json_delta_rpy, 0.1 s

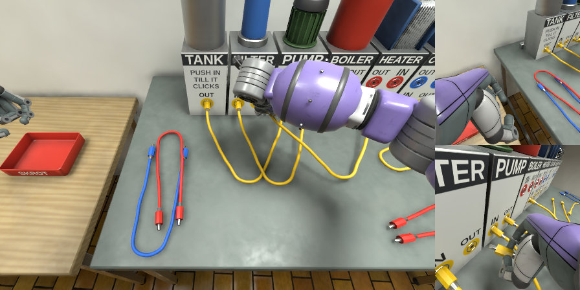R 592 -147 82, 31 10 -95, 30 -95 0, 4, tips 17 33 106, 18 59 109, 6 45 62, -10 44 55. L 420 398 192, -26 -42 -87, -96 17 20, 15, tips 17 -26 106, 17 -68 108, 6 -43 74, -10 -40 66. Base. Head 0 52. Camera 143 0 501, 62 0 -79, 0 -100 0

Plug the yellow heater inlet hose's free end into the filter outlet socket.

{"right": {"position": {"x": -0.5, "y": 3.9, "z": -5.8}, "rotation": {"roll": 0.1, "pitch": 0.0, "yaw": -3.3}, "grip": 0.00}}
